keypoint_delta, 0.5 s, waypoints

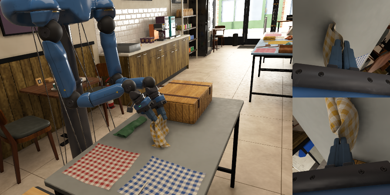R 3 530 1102, 54 84 -9, -71 51 49, 2. L 59 559 1165, 32 84 -44, 71 -52 -48, 7. Base. Camera 1451, -3 34 94, 100 7 0

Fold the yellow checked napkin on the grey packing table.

R463539522522479486519489489 L467537520516483491525483485 B500500500
